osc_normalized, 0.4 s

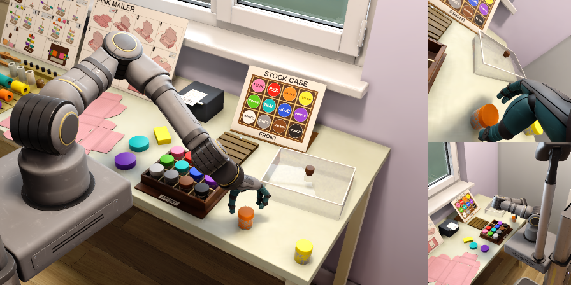R 396 -253 64, 0 0 -100, 87 -49 0, 60, tips 13 3 105, 18 75 106, 3 76 106. Base. Camera -359 -742 894, 64 50 -58, 63 -78 2

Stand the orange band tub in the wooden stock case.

[-0.001, 0.000, -0.067, -0.005, -0.005, -0.007, -0.34, 0.000, 0.028, 0.000, 0.000, -0.029, 0.000, 0.000, -0.032, 0.000, 0.000, 0.000, 0.000]
